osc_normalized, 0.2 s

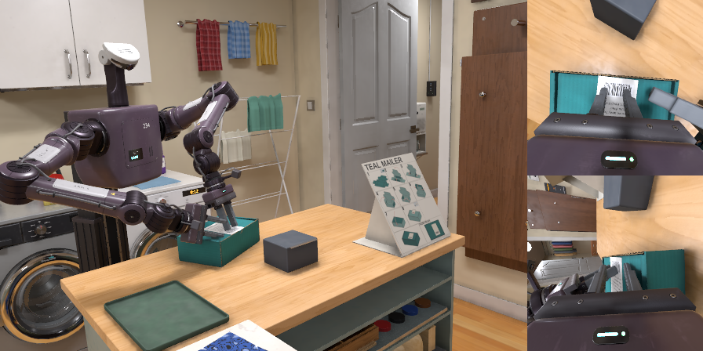R 508 -114 953, 37 85 -37, -1 -40 -92, 31. L 502 -45 942, 35 -1 -94, -3 -100 0, 30. Base. Camera 1214 -1204 1366, -44 88 -20, 90 44 -5

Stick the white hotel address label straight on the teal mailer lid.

[0.000, 0.000, 0.000, 0.000, 0.000, 0.000, 0.42, 0.035, -0.003, 0.000, 0.000, 0.000, 0.000, 0.46, 0.000, 0.000, 0.000]
